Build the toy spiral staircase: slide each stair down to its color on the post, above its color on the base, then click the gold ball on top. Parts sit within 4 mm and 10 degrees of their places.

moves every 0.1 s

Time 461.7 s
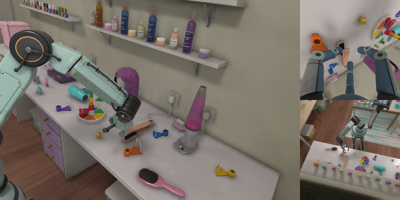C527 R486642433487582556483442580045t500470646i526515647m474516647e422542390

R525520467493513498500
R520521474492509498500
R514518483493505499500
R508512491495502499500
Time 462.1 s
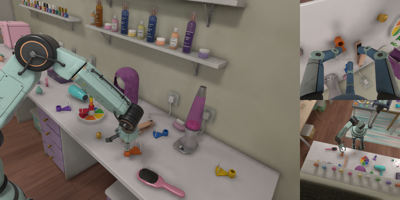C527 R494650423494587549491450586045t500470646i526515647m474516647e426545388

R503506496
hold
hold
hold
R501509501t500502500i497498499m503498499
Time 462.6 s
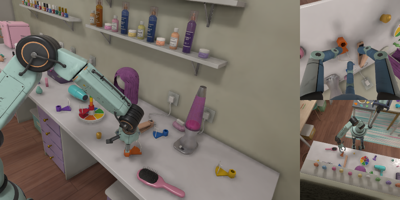C527 R494651423495587548491451587045t500470646i526515647m474516647e427545388

R503519501t500505499i492495498m507495498
R503526501t500501500i497498499m502498499
R503529501500499500500t500504499i494497498m505497499
R501526501t500498501i503502501m497502501
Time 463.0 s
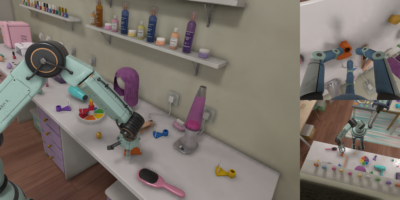C527 R495661423494587548490451587036t500473646i521512645m478513645e433550389

R500519500t500504500i497498501m503499501
R500511500t500510501i493496502m508496502
R500505500i491495501m509495501
R500502500t500511500i495497500m504497500
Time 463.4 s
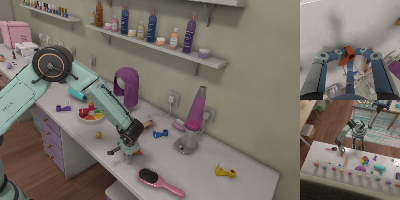C527 R496666423494587548490451587028t500479647i519511648m481512648e436552390

R500502500t500501499i495497497m504497497
Rt500503497i491493494m509493494
Rt500505496i488491493m513491493
Ri489492494m512492494
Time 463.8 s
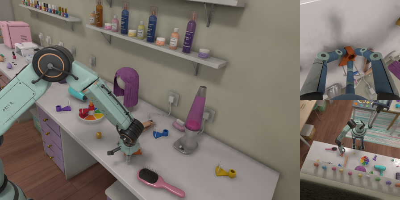C527 R496667423494587548490451587027t500480646i518511647m481511647e436552390

Ri489494495m511494495
Ri490494495
hold
R500500499
R500491499501500500500
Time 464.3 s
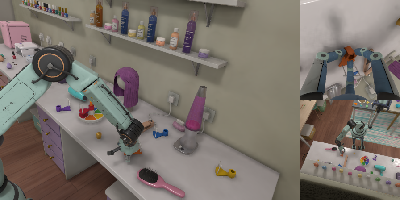C527 R496666423494587548490451587027t500480646i518511647m481512647e436552390

R500481501503501500500
R500472506505507501500
R500466511505513501500
R500465515503516500500
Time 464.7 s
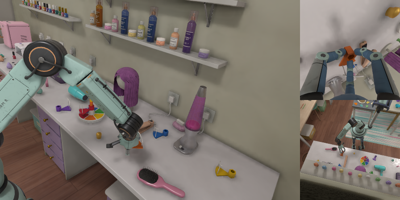C527 R496655426499585553499447585026t500479646i518510646m481511647e430547388

R500466518502518500500
R501467518502518500500
R501467518502518499500
R500467518502519499500
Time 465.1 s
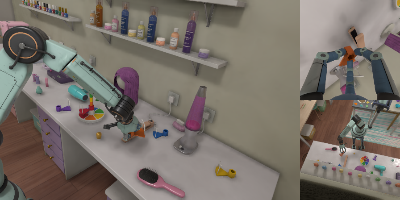C527 R496641433515583554521444580026t500479646i518510646m481511647e417539389

R499467518501519500500
R499468519501518500500
R498468521501518500500
R495468522501519500500
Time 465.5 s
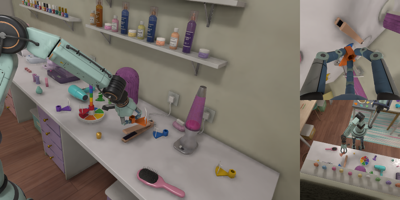C527 R496627442530582549542443570026t500479646i518510646m481511647e404534389

R493468523501519500500
R490468525501519500500
R486469528501519500500
R478473532501519501500
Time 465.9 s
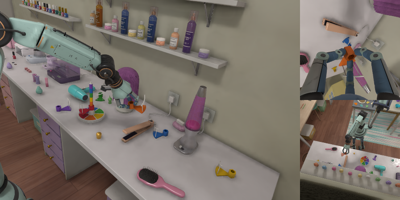C527 R492613452543581540560442555026t500479646i518510646m481511647e394531388

R471478535501518501500
R467484534501518501500
R466489532500519501500t500507497i489496496m511495496
R467494529500520501500
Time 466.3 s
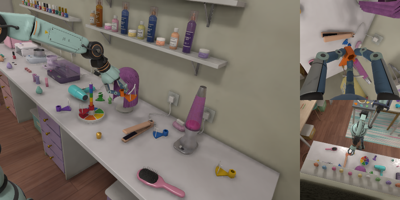C527 R478605467551581528573442537026t500479646i518510646m481511647e389530388

R468497528500520501500
R468498527500519501500
R468499526500519501500
R468500525500519501500
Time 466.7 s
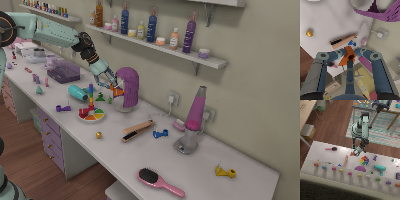C527 R464604478556582512581443514027t500479646i518511647m481511647e390533395

R468501525500519501500
R468502526500519501500
R466502526500519502500
R466502527500518503500
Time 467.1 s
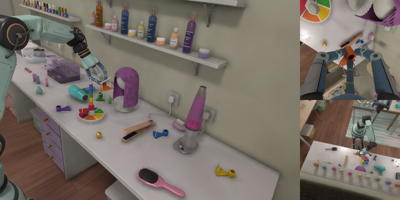C527 R450604488556583496582444490027t500479646i518511647m481511647e391538408

R466501527500518504500i490495496m512496495
R467502527501517505500
R470502524502514506500
R477501517502508507500
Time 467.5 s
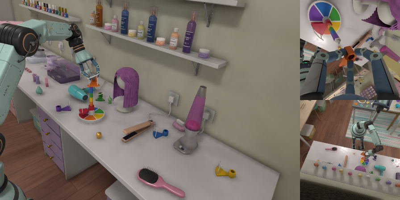C527 R435605499547587484581450469027t500480646i518511647m481512647e390548423

R486501511502504507500
R493500505
hold
R500500500
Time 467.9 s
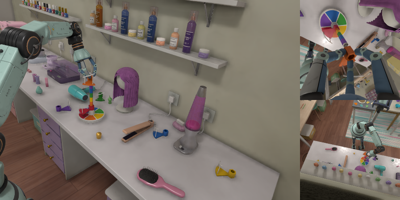C527 R431605502541590484583456465027t500480646i518511647m481512647e390550426

hold
hold
R500502501
R501504502500501499500
R501505502
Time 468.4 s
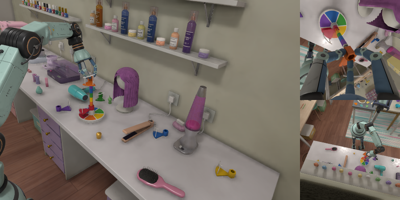C527 R431606503542589484582455465027t500480646i518511647m481512647e390551427

R501505501
R500505501500500499500
R500504501
R500504501
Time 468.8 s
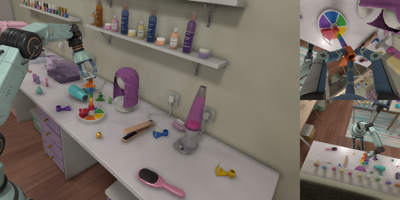C527 R431608503543589484582454465027t500480646i518511647m481512647e390551428

R500505500
R500505500
R500505500
R500505500
